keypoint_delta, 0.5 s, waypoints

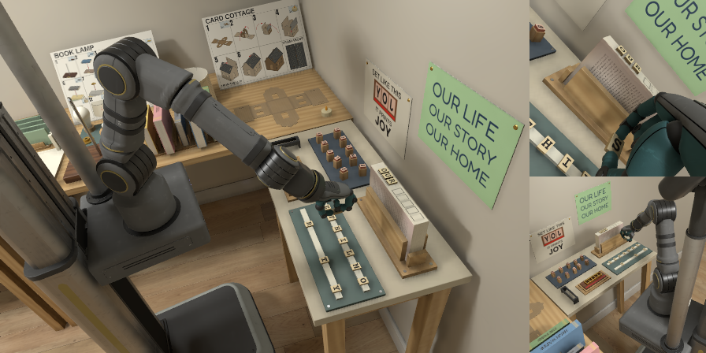R 71 594 535, 6 100 1, 97 -6 21, 8, tips 15 24 90, 15 52 91, 5 38 53. Base. Camera 713, -10 65 75, 99 15 0

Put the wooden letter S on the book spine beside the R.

R620462524508499502493500499t501504498i501495498m500500501
